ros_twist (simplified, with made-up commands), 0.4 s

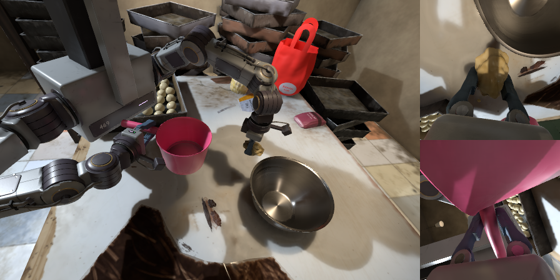R 253 -43 256, -27 95 -17, 6 -16 -99, 16. L 497 156 177, -1 0 -100, 17 -99 0, 31. Base. Camera 590 -291 638, -34 60 -72, 82 56 9

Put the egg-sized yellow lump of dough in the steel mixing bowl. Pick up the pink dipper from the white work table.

right_twist: {linear: {x: 0.000, y: 0.000, z: 0.000}, angular: {x: 0.00, y: 0.00, z: 0.00}}
right_gripper: {position: 0.001}
left_twist: {linear: {x: 0.001, y: 0.000, z: 0.000}, angular: {x: 0.00, y: 0.00, z: 0.00}}
left_gripper: {position: 0.031}
cmd_vel: {linear: {x: 0.232, y: 0.148}, angular: {z: -0.315}}
